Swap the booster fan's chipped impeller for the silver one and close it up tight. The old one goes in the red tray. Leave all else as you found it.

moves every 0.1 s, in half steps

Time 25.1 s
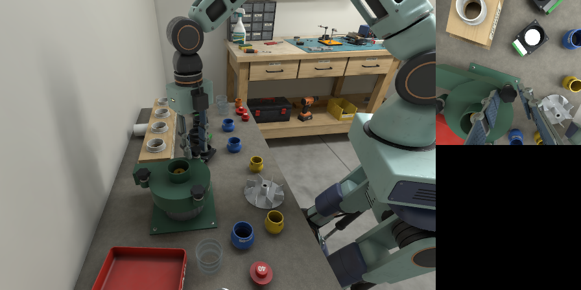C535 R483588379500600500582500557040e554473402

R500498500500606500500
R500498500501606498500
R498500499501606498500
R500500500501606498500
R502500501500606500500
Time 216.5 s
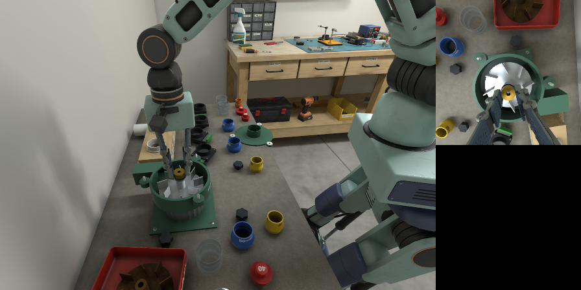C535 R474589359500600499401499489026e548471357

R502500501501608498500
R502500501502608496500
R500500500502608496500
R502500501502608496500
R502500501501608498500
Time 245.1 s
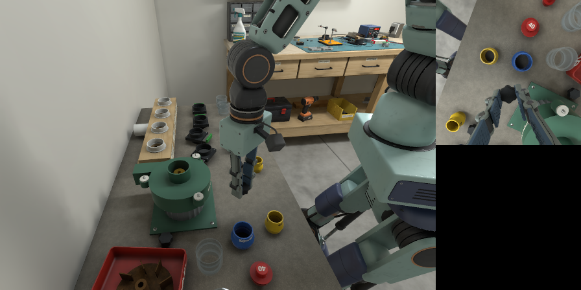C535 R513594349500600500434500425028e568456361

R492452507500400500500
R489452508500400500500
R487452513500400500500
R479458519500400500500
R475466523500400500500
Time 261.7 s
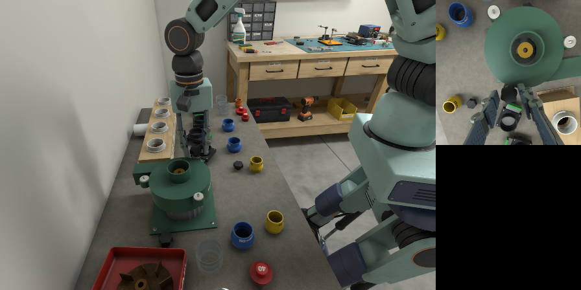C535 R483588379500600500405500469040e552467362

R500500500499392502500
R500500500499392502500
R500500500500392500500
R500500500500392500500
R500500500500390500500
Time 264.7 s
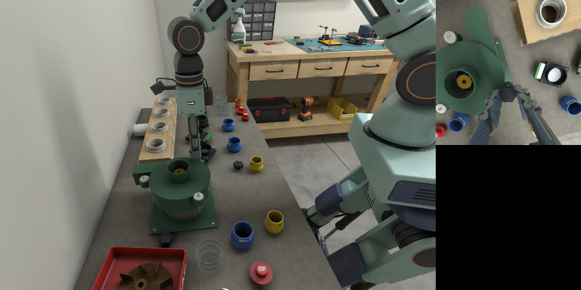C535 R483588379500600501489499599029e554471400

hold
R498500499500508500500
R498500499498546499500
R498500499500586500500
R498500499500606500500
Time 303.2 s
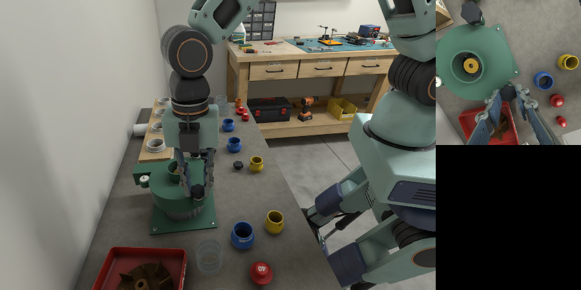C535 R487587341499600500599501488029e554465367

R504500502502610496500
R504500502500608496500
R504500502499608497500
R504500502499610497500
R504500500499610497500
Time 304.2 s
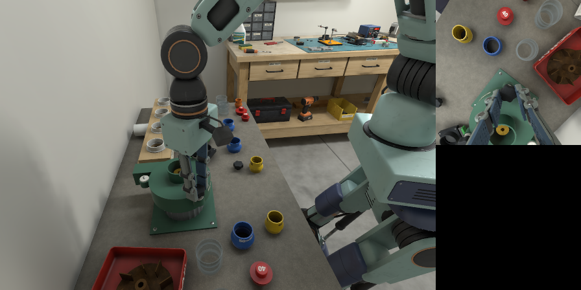C535 R487587341500600501442500419029e557465351

R504500500498608499500
R504500497500608500500
R504500497501608498500
R504500497501608498500
R503500499501608498500
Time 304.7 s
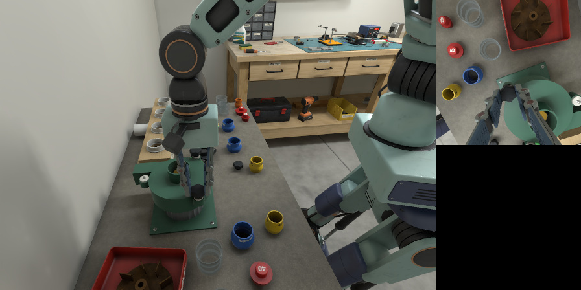C535 R487587341500600500400500507029e559466342

R503500499501610498500
R503500499501608498500
R501500498501608498500
R501500498499608497500
R501500498499610497500
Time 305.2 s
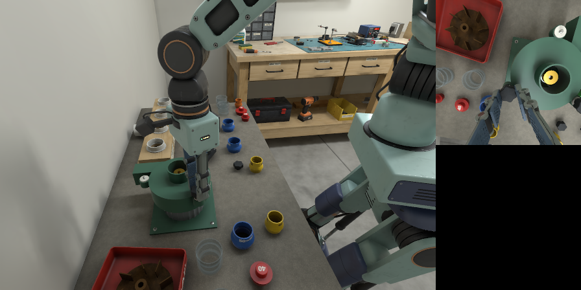C535 R487587341500600500455500590029e561469333

R500500500498584499500
R500500500500540500500
hold
hold
R500500500498500499511
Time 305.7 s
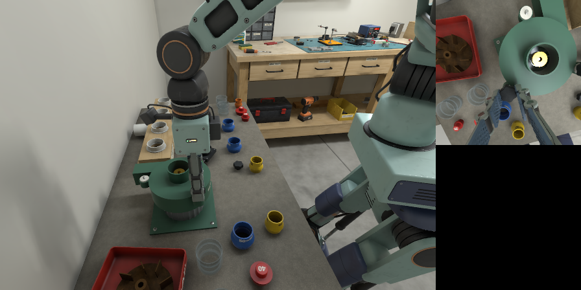C535 R487587341500600500492500600029e561471329

hold
R500500500500500500500
hold
R502500501500492500500
R501500503500454500500
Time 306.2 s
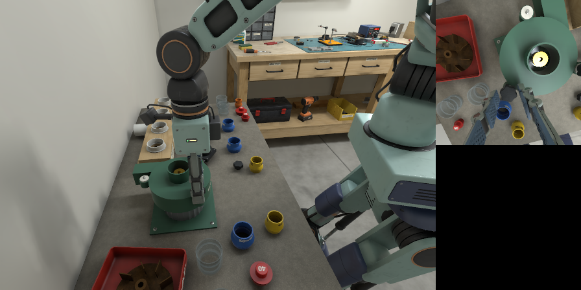C535 R488587341500600500490500599040e561471330

R500500500500414500500
R498500499500394500500
R500500500500392500500
R500500500499392502500
R500498500497392501500
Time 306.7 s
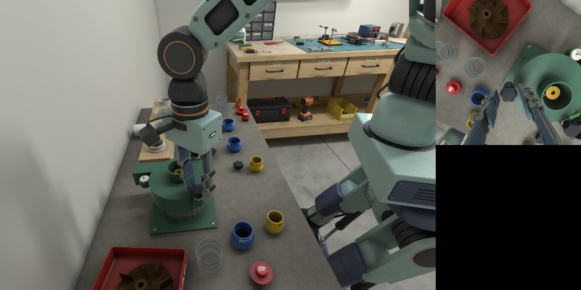C535 R487588341500600500414500551040e560467338

R502498501498392499500
R500500500500392500500
R498500499499392502500
R500500500499392502500
R502500501500392500500
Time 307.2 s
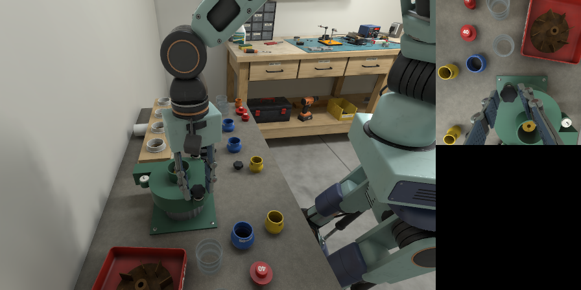C535 R488587341500600500412500452040e558465347

R500500500500392500500
R498500499498392499500
R500500500498392499500
R500500500500392500500
R500500500499390502500
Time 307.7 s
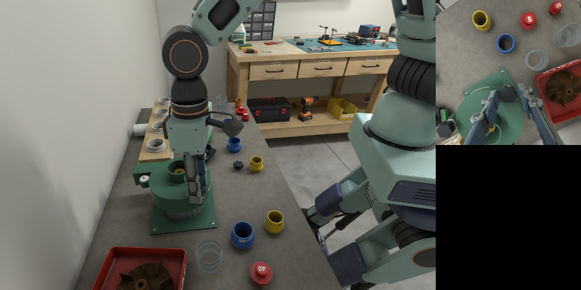C535 R488587341500600500496500400040e556465355

R500500500499392502500
R500500500500392500500
R500500500500392500500
R500502500498392499500e493502523
R502500501498392499500
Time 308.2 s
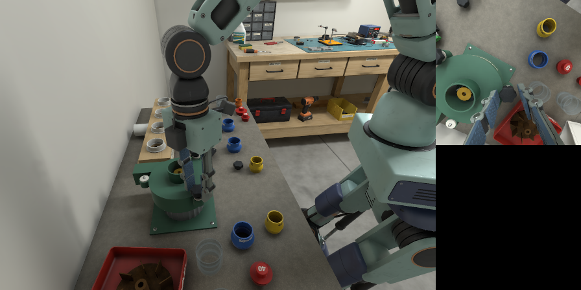C535 R488588341500600500584500445040e554465363

R500500500499392502500
R500500500499392502500
R500500500500392500500
R500500500500394500500
R500500500500394500500
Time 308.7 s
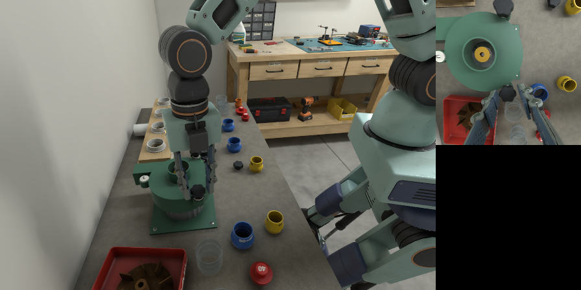C535 R488588341500600500590500543040e552466371

R500500500499392502500
R500500500499390502500
R500502500500390500500
R500500500498392499500
R500500500498392499500
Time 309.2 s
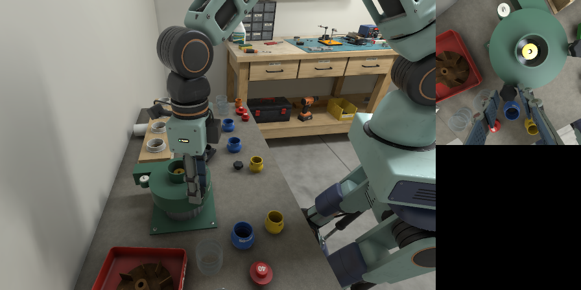C535 R487588341500600500509500600040e549469380

R499500502499400502500
R500500500499438502500
hold
R500500500500498500500
hold
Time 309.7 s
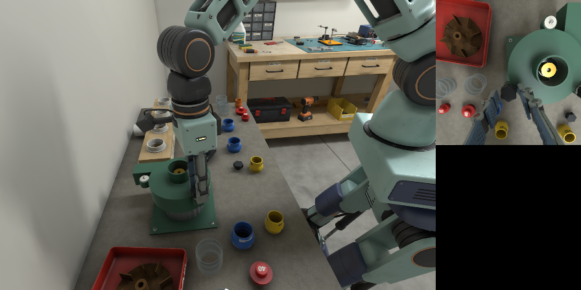C535 R488588341500600500461500592040e548471384

R500500500500500500460
hold
hold
hold
hold
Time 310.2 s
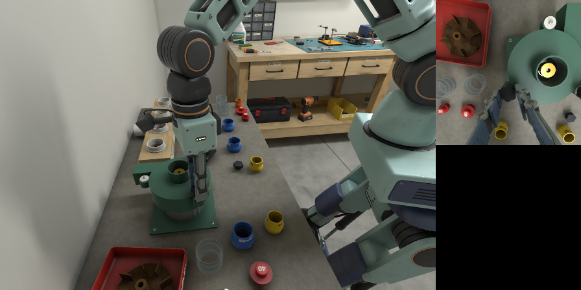C535 R488588341500600500461500592029e548471384

hold
R499500497500508500500
R499500497500546500500
R499500497500588500500
R500500500501606498500
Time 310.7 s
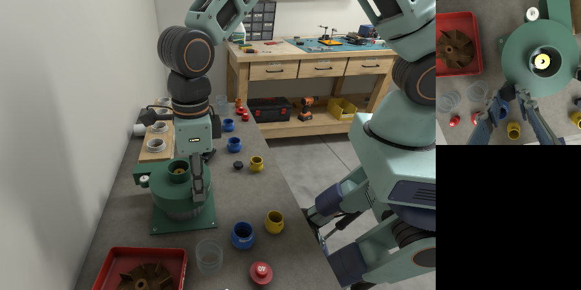C535 R488588341500600500494500600029e549470381

R500500500501610498500
R500500500501608498500
R500500500501608498500
R500500500501608498500
R501500503501608498500
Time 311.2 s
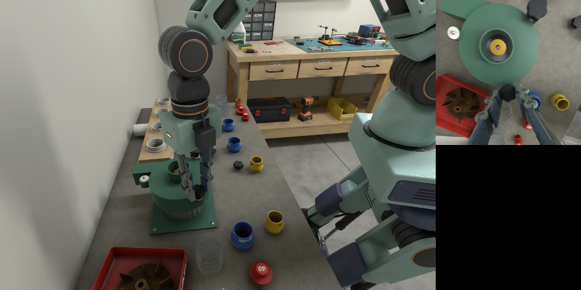C535 R487588341500600499583501556029e552467373

R501500503503608499500
R501500503503610499500
R501500503502610496500
R504500502502608496500
R504500502502608496500
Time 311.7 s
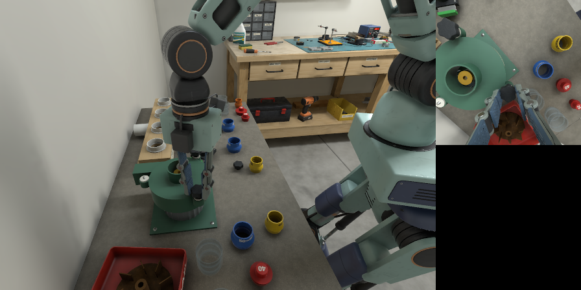C535 R487588341499600500591501458029e554465364

R504500502500608496500
R504500502500610496500
R505500503500608496500
R506500501499608497500
R506500501499608497500
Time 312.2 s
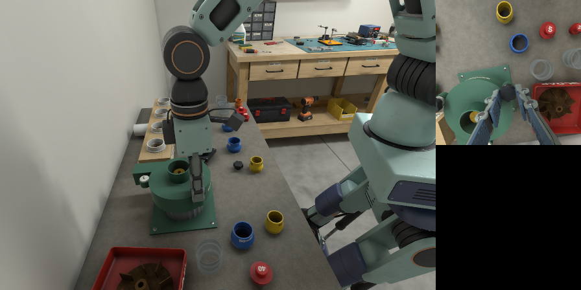C535 R487588341499600501510501401029e556464356

R506500501499608497500
R504500500499608497500e507504468
R505500498499610497500
R505500498498608499500
R505500498498608499500
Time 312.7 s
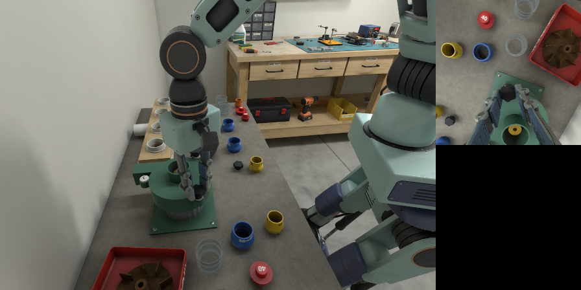C535 R487588341500600501420500440029e557466348

R504500497498608499500
R504500497500610500500
R504500497500608500500
R502500496501608498500
R502500496501610498500
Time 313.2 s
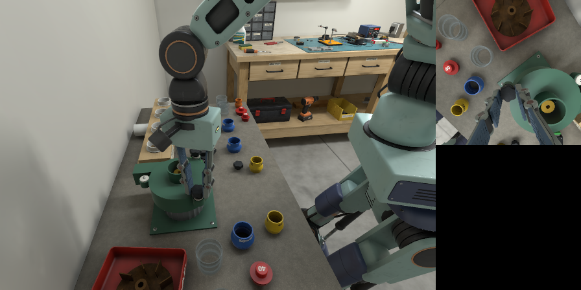C535 R487588342500600500404500527029e559467340

R502500496501608498500
R499500497501608498500
R499500497500612500500
R499500497500604500500
R500500500500566500500
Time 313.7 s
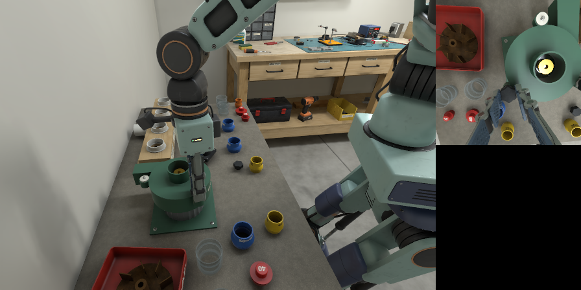C535 R487588341500600500480500598029e561470331

R503500499500526500500
hold
hold
R502500501501504498515
hold
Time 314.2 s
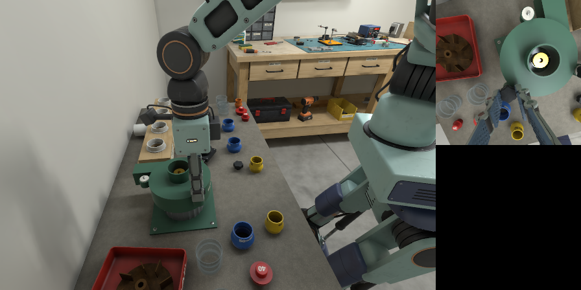C535 R487588341499600500490500599029e561471330

hold
hold
R500498500
R500478500500496500500
R502458505500484500500
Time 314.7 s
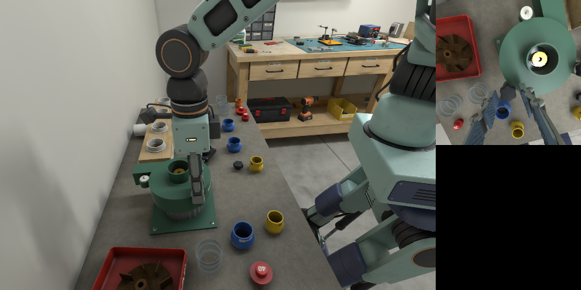C535 R487586341500600500490500600044e562470330

R514454530500452500500
R527464558499418502500e523460552
R534480575498402499500
R537492579500400500500
R537498579500400500500
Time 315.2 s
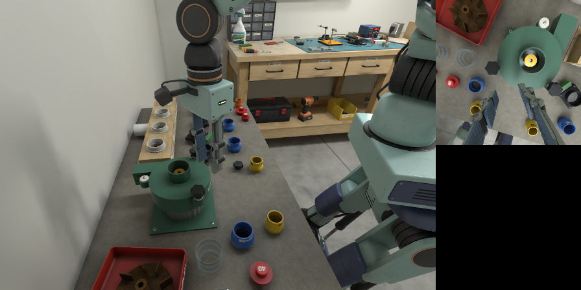C535 R494578356499600500427500568044e567460344

R538500581500398500500
R538502581500400500500
R538502581500400500500
R539506580500398500500
R535514578502400501500
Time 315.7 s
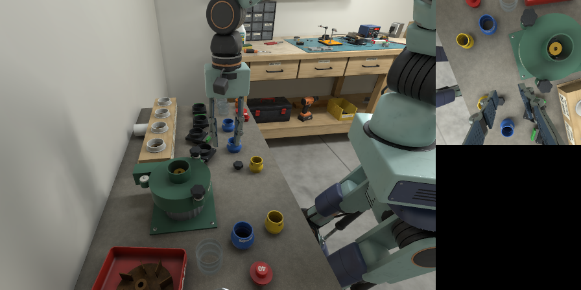C535 R505579378499600499402499480044e572455360

R534528575503400499500
R532542570501398498500
R527560558500398500500
R521570546500400500500
R516578530502400501500
